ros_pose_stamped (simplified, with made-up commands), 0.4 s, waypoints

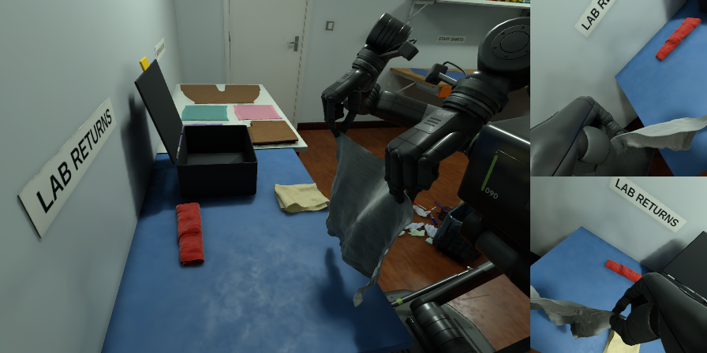R 515 -141 333, -9 14 -99, 100 0 -9, 0, tips 16 42 122, 17 54 124, 7 45 63, -10 43 56, -22 42 51. L 516 113 333, -9 14 -99, -100 0 9, 0, tips 14 -42 124, 17 -54 125, 6 -45 63, -10 -43 56, -22 -41 51. Base. Camera 812 411 577, -19 -82 -53, -98 19 5
right_pose: {position: {x: 0.5155, y: -0.1407, z: 0.3329}, orientation: {x: -0.707, y: -0.703, z: -0.018, w: 0.078}}
right_gripper: {position: 0.0000}
right_thumb: {thumb_x: 0.0156, thumb_y: 0.0418, thumb_z: 0.1222}
right_index: {index_x: 0.0170, index_y: 0.0539, index_z: 0.1242}
right_middle: {middle_x: 0.0067, middle_y: 0.0447, middle_z: 0.0628}
right_ring: {ring_x: -0.0104, ring_y: 0.0426, ring_z: 0.0559}
right_little: {little_x: -0.0220, little_y: 0.0418, little_z: 0.0510}
left_pose: {position: {x: 0.5155, y: 0.1125, z: 0.3326}, orientation: {x: -0.701, y: 0.708, z: 0.082, w: 0.017}}
left_gripper: {position: 0.0000}
left_thumb: {thumb_x: 0.0140, thumb_y: -0.0417, thumb_z: 0.1237}
left_index: {index_x: 0.0166, index_y: -0.0542, index_z: 0.1250}
left_middle: {middle_x: 0.0061, middle_y: -0.0449, middle_z: 0.0628}
left_ring: {ring_x: -0.0098, ring_y: -0.0426, ring_z: 0.0557}
left_little: {little_x: -0.0217, little_y: -0.0414, little_z: 0.0512}
base: {forward: 0.0000, left: 0.0000, turn_left: 0.000}

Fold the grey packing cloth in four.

right_pose: {position: {x: 0.5155, y: -0.1408, z: 0.3328}, orientation: {x: -0.707, y: -0.702, z: -0.018, w: 0.078}}
right_thumb: {thumb_x: 0.0171, thumb_y: 0.0523, thumb_z: 0.1178}
right_index: {index_x: 0.0189, index_y: 0.0421, index_z: 0.1188}
right_middle: {middle_x: 0.0066, middle_y: 0.0446, middle_z: 0.0627}
right_ring: {ring_x: -0.0106, ring_y: 0.0429, ring_z: 0.0557}
right_little: {little_x: -0.0216, little_y: 0.0418, little_z: 0.0510}
left_pose: {position: {x: 0.5158, y: 0.1119, z: 0.3325}, orientation: {x: -0.702, y: 0.708, z: 0.082, w: 0.017}}
left_thumb: {thumb_x: 0.0172, thumb_y: -0.0567, thumb_z: 0.1180}
left_index: {index_x: 0.0195, index_y: -0.0387, index_z: 0.1188}
left_ring: {ring_x: -0.0100, ring_y: -0.0425, ring_z: 0.0556}
left_little: {little_x: -0.0214, little_y: -0.0414, little_z: 0.0513}
base: {forward: 0.0000, left: -0.0002, turn_left: 0.000}
